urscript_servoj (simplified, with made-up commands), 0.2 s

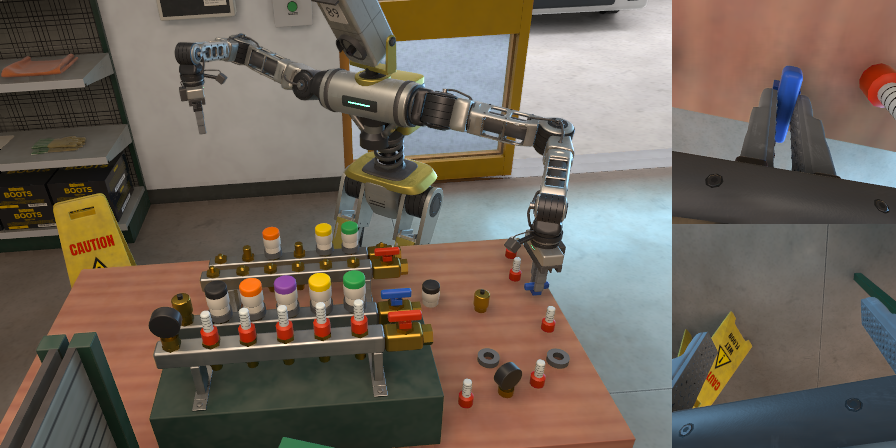R joints 17 103 1 109 -72 103 -121, 321 -439 1099, 0 0 -100, 65 76 0, 110. L joints 114 104 -120 88 -96 83 -64, 274 603 888, 0 0 -100, -77 -64 0, 12. Torso joints 414. Base. Camera 1384 872 1759, -67 -51 -54, -58 81 -5
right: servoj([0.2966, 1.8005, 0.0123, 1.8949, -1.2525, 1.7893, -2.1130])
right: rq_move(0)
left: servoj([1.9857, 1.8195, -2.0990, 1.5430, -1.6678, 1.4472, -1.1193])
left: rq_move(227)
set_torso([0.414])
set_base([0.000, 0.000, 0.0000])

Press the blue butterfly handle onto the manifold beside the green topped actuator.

right: servoj([0.2907, 1.8037, 0.0186, 1.8915, -1.2495, 1.7898, -2.1149])
left: servoj([2.0191, 1.8253, -2.0371, 1.6596, -1.6824, 1.5542, -1.0142])
left: rq_move(255)
set_torso([0.412])
set_base([0.000, 0.000, -0.0002])
